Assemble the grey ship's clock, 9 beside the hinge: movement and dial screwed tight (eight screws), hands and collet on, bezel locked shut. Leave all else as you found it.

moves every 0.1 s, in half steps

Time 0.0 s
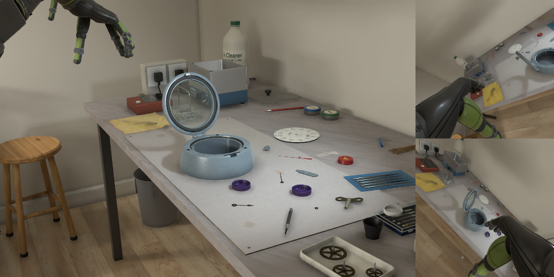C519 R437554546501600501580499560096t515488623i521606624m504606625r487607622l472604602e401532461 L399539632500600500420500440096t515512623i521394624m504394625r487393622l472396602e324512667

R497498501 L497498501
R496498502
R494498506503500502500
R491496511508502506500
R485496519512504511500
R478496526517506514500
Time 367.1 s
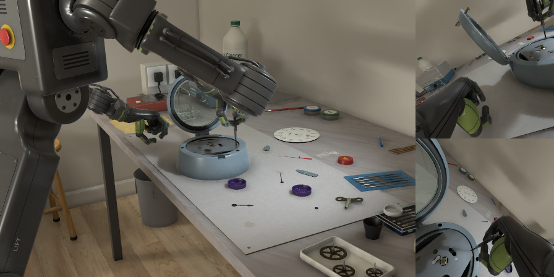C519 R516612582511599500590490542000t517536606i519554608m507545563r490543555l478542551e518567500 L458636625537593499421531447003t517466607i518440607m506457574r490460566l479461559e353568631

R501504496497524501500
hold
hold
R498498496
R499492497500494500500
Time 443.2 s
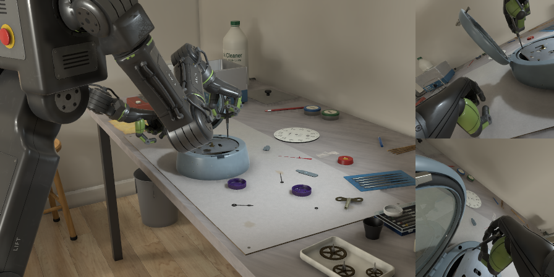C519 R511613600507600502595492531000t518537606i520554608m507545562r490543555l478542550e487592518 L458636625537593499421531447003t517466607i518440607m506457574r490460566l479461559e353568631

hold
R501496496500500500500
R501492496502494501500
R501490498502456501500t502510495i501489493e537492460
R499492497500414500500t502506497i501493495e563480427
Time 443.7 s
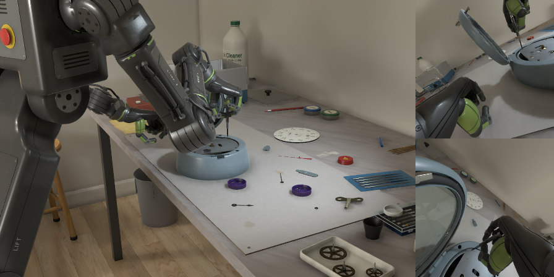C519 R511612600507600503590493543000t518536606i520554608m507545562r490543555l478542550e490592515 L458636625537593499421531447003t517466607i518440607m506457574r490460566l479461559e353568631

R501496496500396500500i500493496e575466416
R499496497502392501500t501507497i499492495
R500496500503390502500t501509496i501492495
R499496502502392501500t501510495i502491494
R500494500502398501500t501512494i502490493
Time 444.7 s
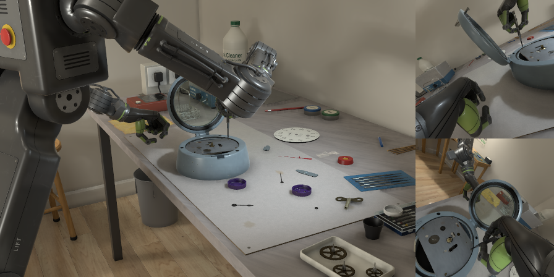C519 R511612600495600505430493571000t518536606i519554608m507545562r490543555l478542550e516569510 L458636625537593499421531447003t517466607i518440607m506457574r490460566l479461559e353568631

R494496501502392501500
R496496499500392500500e481446622
R497496498501392498500
R498496496501392498500
R498496496500416500500
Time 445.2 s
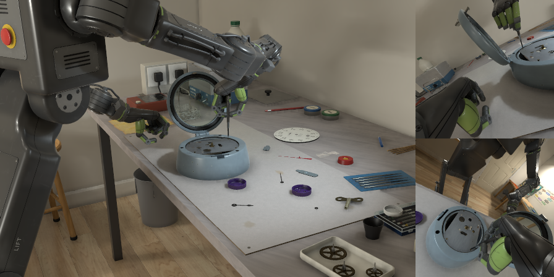C519 R510612600492600499403492478000t518536606i519554608m507545562r490543555l478542550e510556542 L458636625537593499421531447003t517466607i518440607m506457574r490460566l479461559e353568631

R499496497498458499500
Rt501511495i502490494
Rt501507497i501493496
Rt501505498i501495497
R498498496
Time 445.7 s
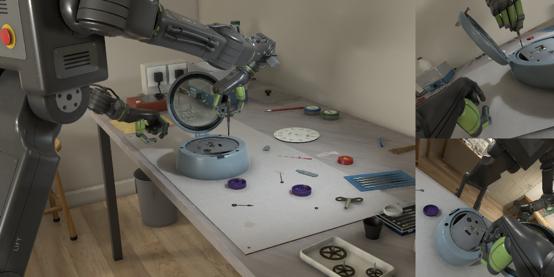C519 R510611600492600497408492461000t518536607i519554608m507545562r490543555l478542550e506553549 L458636625537593499421531447003t517466607i518440607m506457574r490460566l479461559e353568631

hold
hold
hold
hold
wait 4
R499498497503542499500
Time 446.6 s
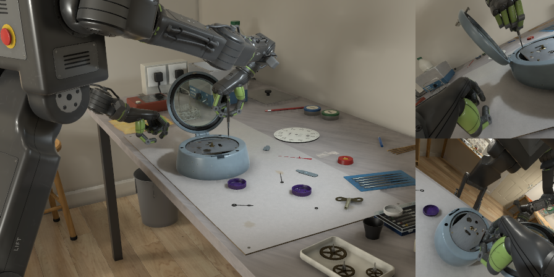C519 R510611600493600497408492461000t519536607i519554608m507545562r490543555l478542550e506553548 L458636625537593499421531447003t517466607i518440607m506457574r490460566l479461559e353568631

R499498497504584498500e552544400
R503498495503600499500t500506497i501494496
R502496497502604501500t500508496i501493495
R501496498502604501500t501509495i502492495
R499496497502602501500t501510495i502491494e516530390
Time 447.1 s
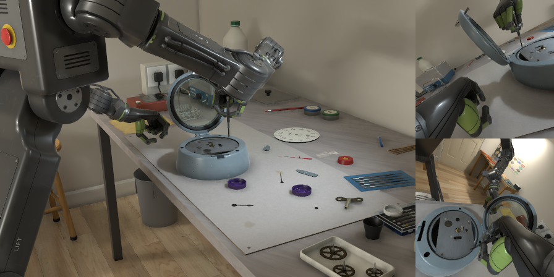C519 R511611600495600504411494545000t518536606i519554608m507545562r490543555l478542550e516565519 L458636624537593499421531447003t517466607i518440607m506457574r490460566l479461559e353568631

R498496499502600501500t501511494i502489493
R498498499501598498500t501512493i501488492
R498498499503596499500e479540438
R498496499502596501500e457560459
R499498497500596500500t502512493
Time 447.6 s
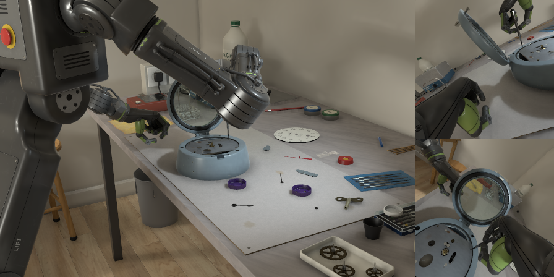C519 R511611600500600507482493598000t518536606i519554608m507545562r490543555l478542550e513574499 L458636624537593499421531447003t517466607i518440607m506457574r490460566l479461559e353568631

R498496499500596500500e451552501
R498498499500598500500
R498500499498600499500
R499498497499574497500
R498498499499532497500
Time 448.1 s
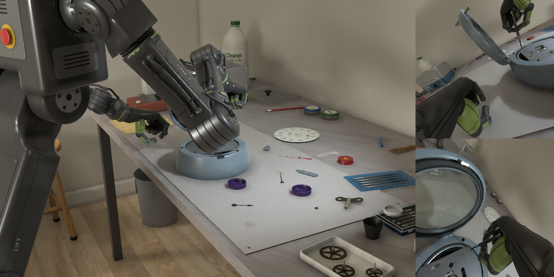C519 R511611600506600506561492579000t518536606i519554608m507545562r490543555l478542550e499587504 L458636625537593499421531447003t517466607i518440607m506457574r490460566l479461559e353568631

Rt502512494
Rt501508496i501492495
R499498497t501505498i501494497
hold
hold
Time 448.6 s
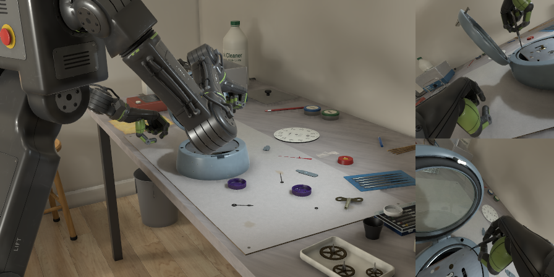C519 R512611600506600505563492577000t518536607i519554608m507545562r490543555l478542550e498588505 L458636625537593499421531447003t517466607i518440607m506457574r490460566l479461559e353568631

hold
hold
R500498500
hold
hold
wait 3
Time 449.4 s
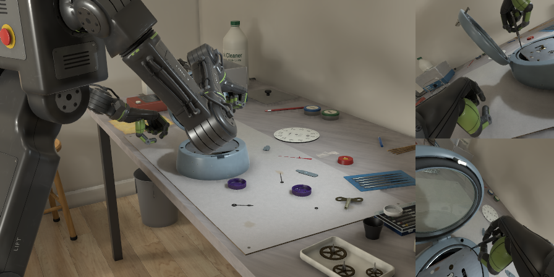C519 R512611600506600505563492578000t518536607i520554608m507545562r490543555l478542550e498588505 L458636625537593499421531447003t517466607i518440607m506457574r490460566l479461559e353568631

R501502496500502500500
R504504493
R503502495500502500500
hold
hold
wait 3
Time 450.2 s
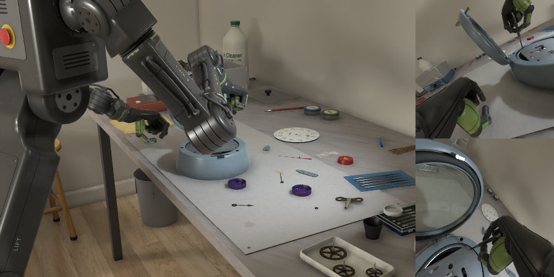C519 R512612599506600504564493577000t518536607i520554608m507545562r490543555l478542550e498588505 L458636625537593499421531447003t517466607i518440607m506457574r490460566l479461559e353568631

R499498497
R499500497500502500500
R499502497500510500500
R498502499500518500500
R497502498500534500500
R498500496500548500500t501507497i501493496
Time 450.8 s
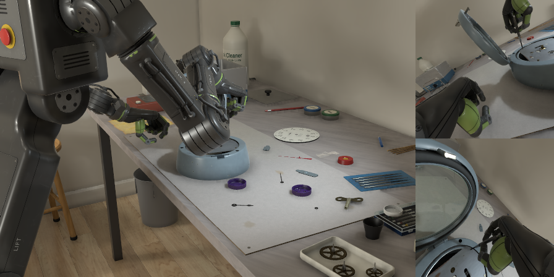C519 R512612599507600503577493563000t518536606i520554608m507545562r490543555l478542550e495590508 L458636625537593499421531447003t517466607i518440607m506457574r490460566l479461559e353568631

R498500496500562500500t501508496i501492495
R498500496500566500500t501509495i501491494
R495500497498544499500t501511494i501490493
Rt502512494i502489493
R499500497t501511495i501490494
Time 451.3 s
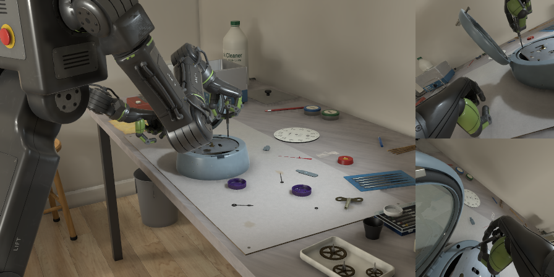C519 R512613599508600500595493530000t518536606i520554608m507545562r490543555l478542550e486592518 L458636625537593499421531447003t517466607i518440607m506457574r490460566l479461559e353568631

R499500497500500500500t501512494i501489493
Rt502512493i502488492
R497494501498500496500
R495490504494492494500
R497490505496456495500t501511495i502490494e533490472
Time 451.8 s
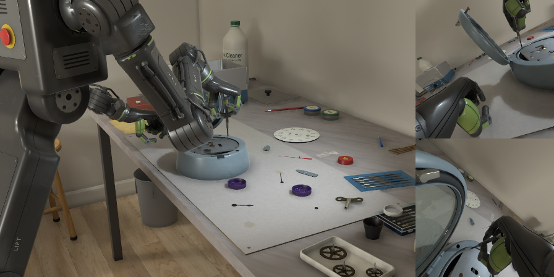C519 R511612599510599498593491536000t518536606i519554608m507545562r490543555l478542550e487592519 L458636625537593499421531447003t517466607i518440607m506457574r490460566l479461559e353568631

R502492501499418497500t501507497i502494496e561482430
R502494497502400501500t501506497i501494496e572472413
R502496497501396503500t501507496i501493495
R501498498502394501500t501509495i501491494
R499498502503396502500t501510495i501490494
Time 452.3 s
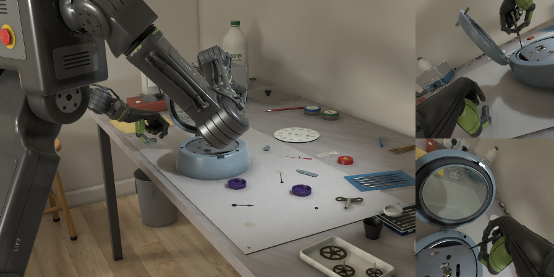C519 R511612600508599506526492596000t518536606i522553608m507545562r490543555l478542550e504583500 L458636624537593499421531447003t517466607i518440607m506457574r490460566l479461559e353568631

R499496502503402502500t501511494i500489493
R502494501503408502500t501512493i499488492
R501494498502408501500t502512493
R500494500502410501500i502488492
R499494502501408503500
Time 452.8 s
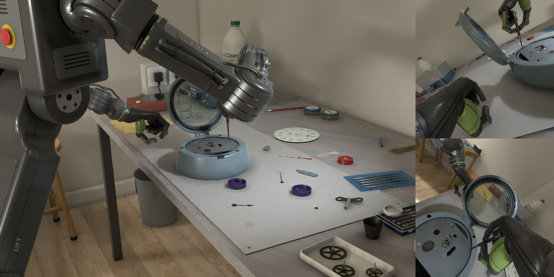C519 R511612600500600510443492582000t518536606i520554608m507545562r490543555l478542550e516570502 L458636625537593499421531447003t517466607i518440607m506457574r490460566l479461559e353568631

R497494501501402503500
R497494501502398501500
R496496499502396501500
R496496499502394501500e481448626
R497496498500394500500
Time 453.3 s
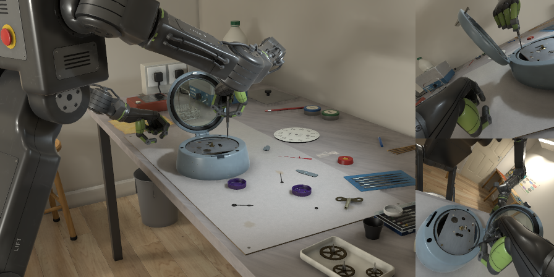C519 R510611601490599506401490500000t518536606i519554608m507545562r490543555l478542550e515561529 L458636625537593499421531447003t517466607i518440607m506457574r490460566l479461559e353568631

R499494497499416497500
R497496498498456499500
Rt502511494i502490493
Rt501507497i501493496
R501498496t501505497i501495497
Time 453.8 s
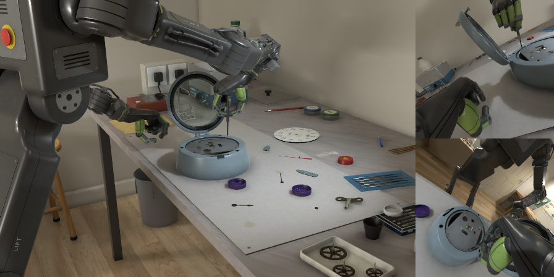C519 R510611600489599502405490472000t518536607i519554608m507545562r490543555l478542550e510555543 L458636625537593499421531447003t517466607i518440607m506457574r490460566l479461559e353568631

hold
hold
hold
hold
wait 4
R501502496500508500500
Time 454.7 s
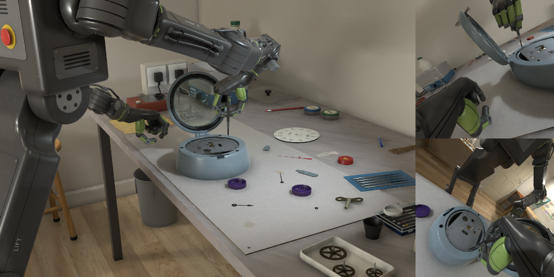C519 R510611600489599502405490472000t519536606i519554608m507545562r490543555l478542550e510555543 L458636625537593499421531447003t517466607i518440607m506457574r490460566l479461559e353568631

R501504496500514500500
R501502496501510498500
hold
R498498496502502501500
R497498498
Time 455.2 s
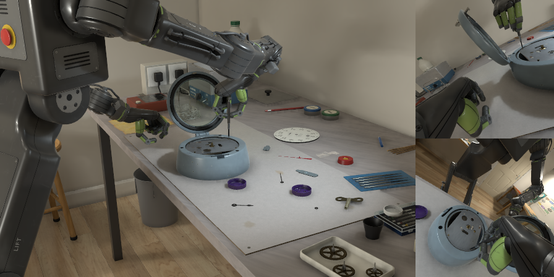C519 R510612600490599503403491479000t519536606i519554608m507545562r490543555l478542550e511557540 L458636625537593499421531447003t517466607i518440607m506457574r490460566l479461559e353568631

R498498499500500500500
hold
hold
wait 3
R498500496
R498500496500502500500
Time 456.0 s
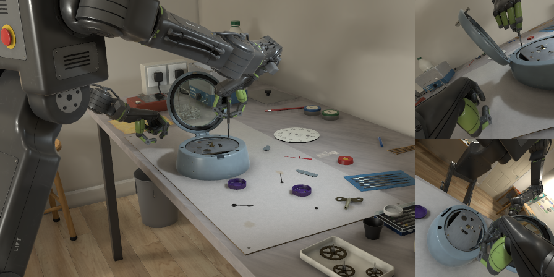C519 R510612600490599503403491479000t519536606i519554608m507545562r490543555l478542550e511557540 L458636625537593499421531447003t517466607i518440607m506457574r490460566l479461559e353568631

R499502497500510500500
R499500497500520500500
R499500497500544500500
R501500498500570500500e528530418
R502500497500588500500t500506498i501494497
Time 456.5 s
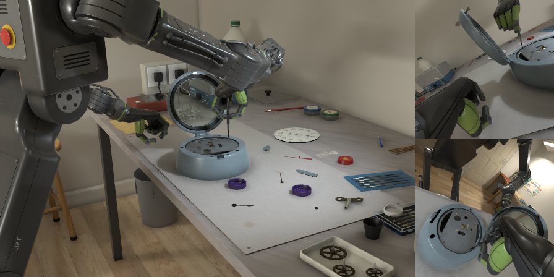C519 R510613600492599506401491511000t519536606i519554608m507545562r490543555l478542550e515561529 L458636625537593499421531447003t517466607i518440607m506457574r490460566l479461559e353568631

R502500497500598500500t500508497i501493496
R499500497500602500500t500509496i501492495
R499500497503600499500t501510495i502491494
R499502497503596499500t501511494i502490493
R498500499502594501500t501513494i502488493e474542442
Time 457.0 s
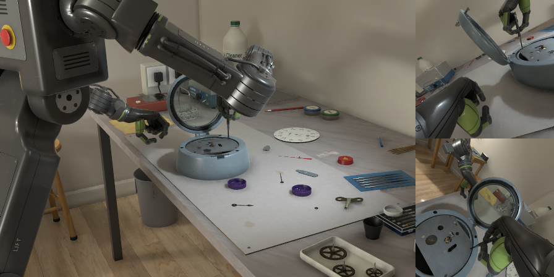C519 R511613600500599510448491585000t518536606i519554608m507545562r490543555l478542550e518568502 L458636625537593499421531447003t517466607i518440607m506457574r490460566l479461559e353568631

R497502498500592500500e457558464
R497502498498590499500
R498502499499592497500i501488492
R498502499501596498500e434562523
R498500496499600497500
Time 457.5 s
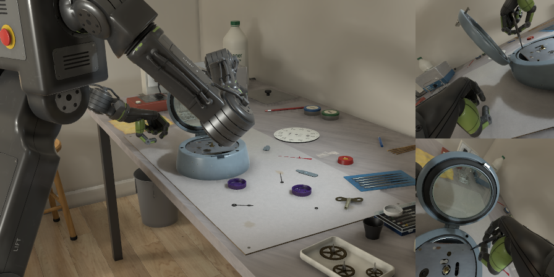C519 R511613600507599508532490594000t517537606i519554608m507545562r490543555l478542550e505583499 L458636625537593499421531447003t517466607i518440607m506457574r490460566l479461559e353568631

R498500496498602499500
R497500498498604499500
R497500498497604498500e431524593
R495500497497580498500e458506578
R497500498497538498500
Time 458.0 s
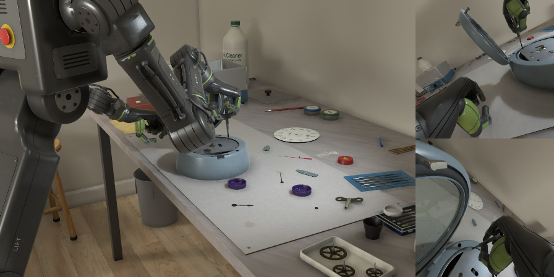C519 R511613599510599499593490534000t517537607i519554608m507545562r490543555l478542550e487592518 L458636625537593499421531447003t517466607i518440607m506457574r490460566l479461559e353568631

R498500496498510499500
hold
R499500497t502508495i502491494
R500496500t502508496i502492495
R500490500498500503500t502506497i501493496
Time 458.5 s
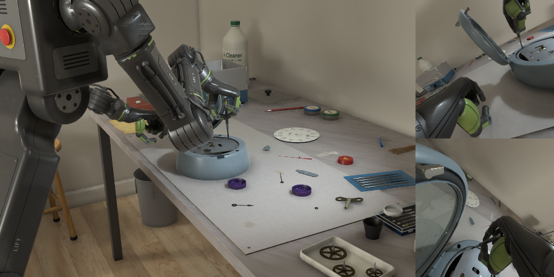C519 R511613599511599498595490530000t518536606i519554608m507545562r490543555l478542550e487592519 L458636625537593499421531447003t517466607i518440607m506457574r490460566l479461559e353568631

R503488499498476503500t501505497i500494496
R503490499499434502500e549488444
R501496498500404500500t501506497e570476417
R501496498502392501500i501494497
R501498498502392501500t501508496i501493496
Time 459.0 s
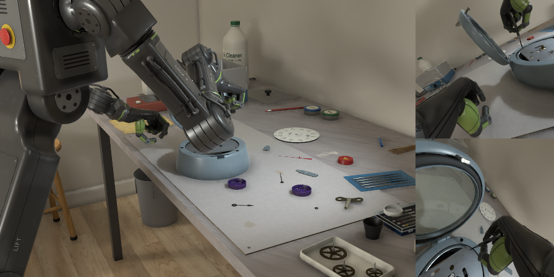C519 R511611600510600502560493580000t518536606i519554608m507545562r490543555l478542550e499587506 L458636625537593499421531447003t517466607i518440607m506457574r490460566l479461559e353568631

R500496500502392501500t501509495i502492495
R499496502502394501500t501510495i502491495
R500496500503400502500t501511494i502490493
R500496500502406504500t502512493i501488492
R500496500501408503500
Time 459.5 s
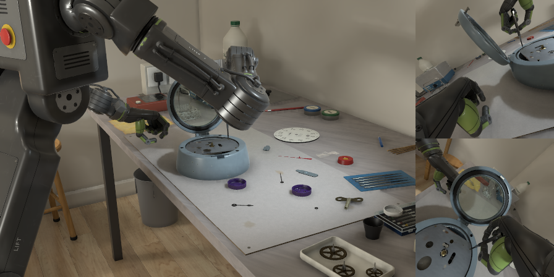C519 R511612600504600508469493595000t518536606i520554608m507545562r490543555l478542550e515572499 L458636625537593499421531447003t517466607i518440607m506457574r490460566l479461559e353568631

R499496502502406501500t502513493
R496496502503402502500
R497496501502396501500
R496496499502392501500
R494496498500392500500e483448623
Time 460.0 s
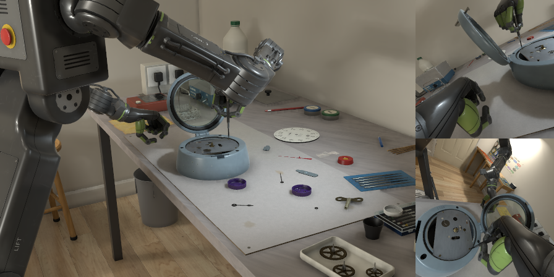C519 R511612601494599508405492531000t518536606i519554608m507545562r490543555l478542550e516564522 L458636625537593499421531447003t517466607i518440607m506457574r490460566l479461559e353568631

R495496497500394500500
R499496497501398498500
R498496496498432499500
R498496496498474499500
Rt501511494i502489493
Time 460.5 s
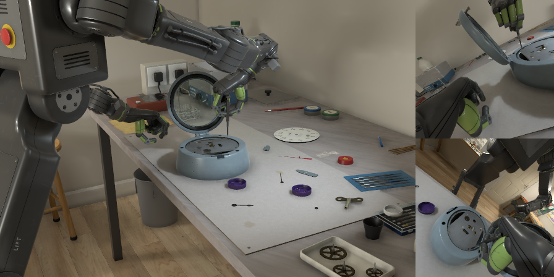C519 R510611601489599503408491463000t518536606i519554608m507545562r490543555l478542550e508554545 L458636625537593499421531447003t517466607i518440607m506457574r490460566l479461559e353568631

R501500496499500497500t501508497i501493496
Rt501506498i501494497
hold
Rt501506497
hold
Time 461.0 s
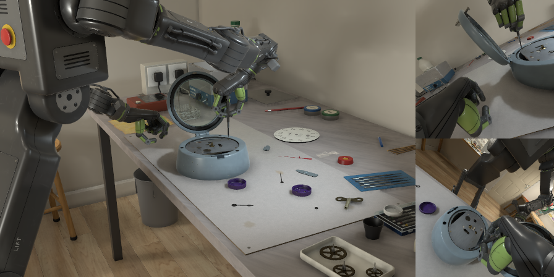C519 R510611600490600502408492463000t518536607i519554608m507545562r490543555l478542550e508554545 L458636625537593499421531447003t517466607i518440607m506457574r490460566l479461559e353568631

hold
hold
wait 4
R497500493500492500500
R497502491500488500500
R497500493500492500500
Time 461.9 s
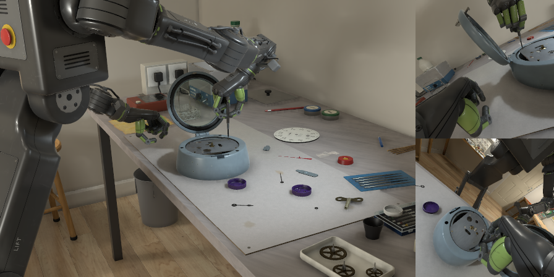C519 R510612600490600502410492458000t518536607i519554608m507545562r490543555l478542550e508554546 L458636625537593499421531447003t517466607i518440607m506457574r490460566l479461559e353568631

hold
hold
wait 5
R499500497
R499502497
R499502497500508500500
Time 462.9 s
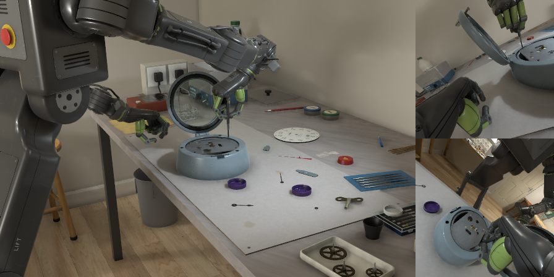C519 R510612600490600502410492458000t518536606i519554608m507545562r490543555l478542550e507554546 L458636625537593499421531447003t517466607i518440607m506457574r490460566l479461559e353568631

R499502497500520500500
R499502497500544500500
R499502497500568500500t501507497i501493496
R501502498501586498500t501508496i501492495e539538401
R501502498503596499500t502510495i502491494
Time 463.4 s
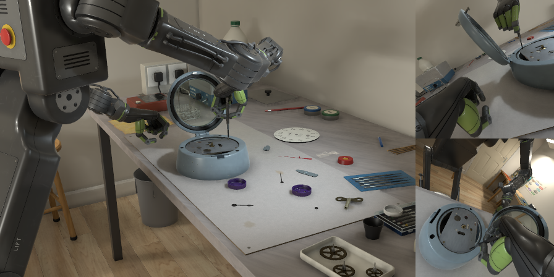C519 R510613601494600506401493513000t518536606i519554608m507545562r490543555l478542550e514561531 L458636625537593499421531447003t517466607i518440607m506457574r490460566l479461559e353568631

R499502497502600501500t501511495i502490494
R501502498502600501500t502512494i503488493
R501502498502598501500i502488492
R499502497500596500500
R497502498500594500500e482534437
